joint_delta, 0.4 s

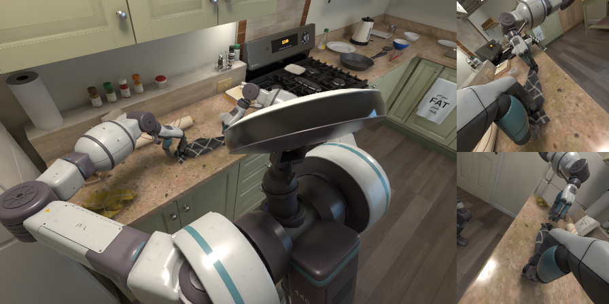R joints 68 58 -43 96 100 -80 -58, 665 -326 964, 0 -1 -100, 9 100 -1, 0, tips 24 49 154, 31 61 155, 10 62 155. L joints 106 36 -92 98 100 -51 -27, 700 -20 996, 1 0 -100, -14 99 0, 38, tips 21 -29 153, 30 -87 155, 6 -88 154. Torso joints 489. Base. Camera -66 287 1796, 55 -45 -71, -60 -80 4

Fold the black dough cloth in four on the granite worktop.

R500500500500500500500501t502538482i497477489m497487493 L472470523453557451354501t500500500i500499500m500500500 B500500500
